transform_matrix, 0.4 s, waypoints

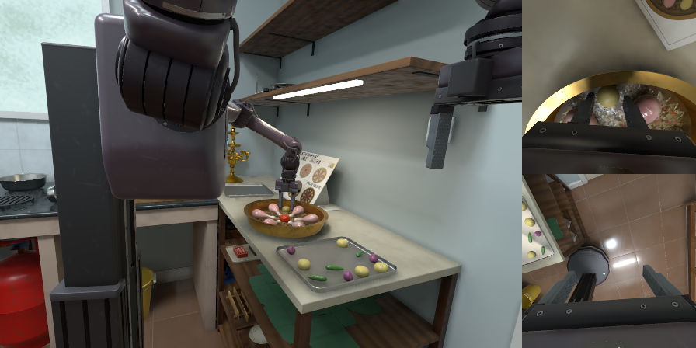R 421 -290 374, 0 0 -100, 0 -100 0, 110. L 448 587 43, -1 0 -100, 82 -57 0, 46. Base. Camera 120 -542 410, 17 97 -19, 99 -16 5
right matrix: 1.000 0.000 -0.003 0.421 0.000 -1.000 -0.001 -0.290 -0.003 0.001 -1.000 0.374; gripper: 0.110
left matrix: 0.572 0.820 -0.005 0.448 0.820 -0.572 0.001 0.587 -0.002 -0.005 -1.000 0.043; gripper: 0.046
base: 0.000 0.000 0.000

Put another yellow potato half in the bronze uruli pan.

right matrix: 1.000 0.000 -0.002 0.421 0.000 -1.000 0.001 -0.290 -0.002 -0.001 -1.000 0.374
left matrix: 0.496 0.868 -0.005 0.462 0.868 -0.496 -0.015 0.542 -0.015 0.003 -1.000 0.095
